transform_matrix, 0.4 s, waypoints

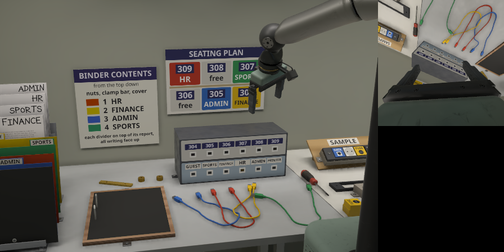R 432 210 354, 41 -8 -91, -43 86 -27, 110. Camera -736 636 625, 95 -15 -27, -16 -99 -1
matrix: -0.800 -0.435 0.413 0.432 -0.507 0.858 -0.080 0.210 -0.320 -0.273 -0.907 0.354; gripper: 0.110

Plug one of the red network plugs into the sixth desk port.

matrix: -0.863 -0.066 0.500 0.433 -0.084 0.996 -0.013 0.251 -0.497 -0.054 -0.866 0.336
